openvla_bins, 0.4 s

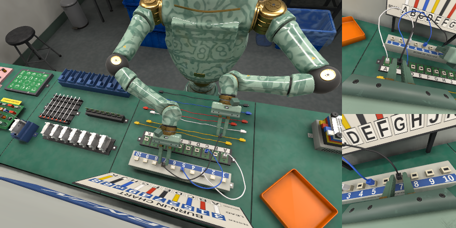R -31 197 739, -15 98 10, -97 -17 20, 21. L 205 77 724, -16 98 12, -96 -18 20, 13. Base. Camera 818, -9 -51 -86

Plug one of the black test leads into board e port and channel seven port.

131 112 129 128 128 128 48 128 128 128 128 128 128 0 128 128 128
